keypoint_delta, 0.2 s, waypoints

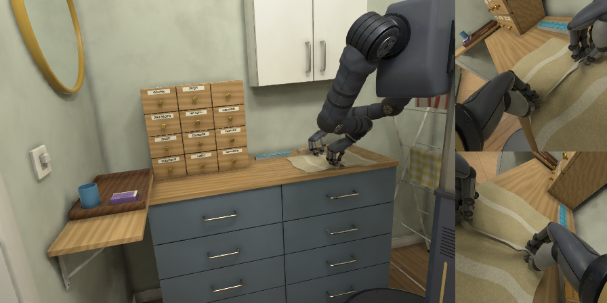R 449 441 1468, 0 99 -13, -98 -3 -18, 4, tips 14 30 124, 21 50 125, 4 49 125, -12 47 121, -28 49 109. L 479 440 1310, -2 98 21, 100 3 -8, 4, tips 19 -32 125, 24 -48 125, 4 -52 125, -12 -47 121, -28 -48 109. Base. Camera 419, -2 25 97, 100 9 0

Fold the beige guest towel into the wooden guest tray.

R501506501497500499506500500t503520494i499489496m500494497r500500500l500500500 L500504500497500498506500498t499477492i496511495m501506498r500501500l500500500 B500500500
